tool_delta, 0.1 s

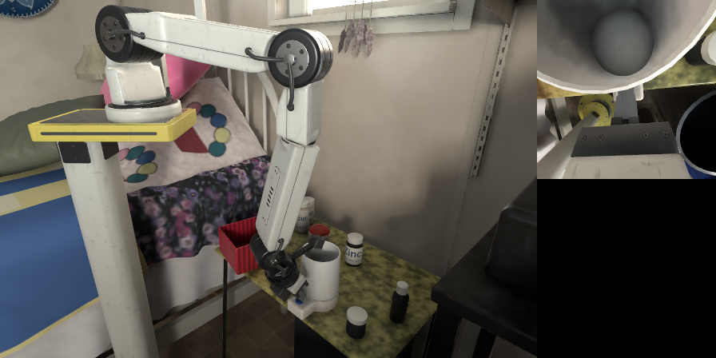R 62 519 581, 38 86 33, 66 0 -75, 0. Camera 1138, -1 38 93, 100 2 0

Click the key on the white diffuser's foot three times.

R499500502500499500501
